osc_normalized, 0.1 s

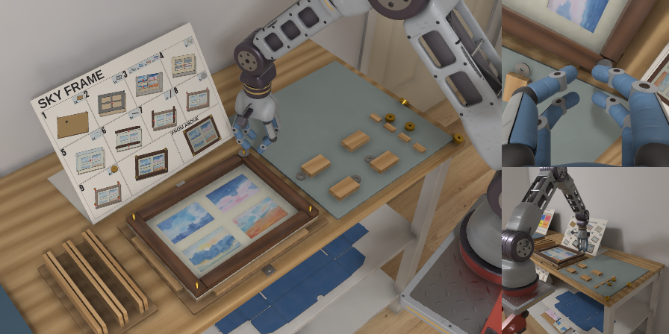R 855 72 882, 0 0 -100, 95 31 0, 16, tips 19 -16 147, 18 16 146, -18 16 146, -18 -16 147. Base. Camera 155 914 1919, 45 -53 -72, -76 -65 0

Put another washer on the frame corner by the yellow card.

[-0.050, -0.006, -0.011, 0.001, -0.002, 0.340, 0.75, 0.000, 0.000, 0.000, 0.000, 0.000, 0.000, 0.000, 0.000, 0.000, 0.000, 0.000, 0.000, 0.000, 0.000, 0.000]
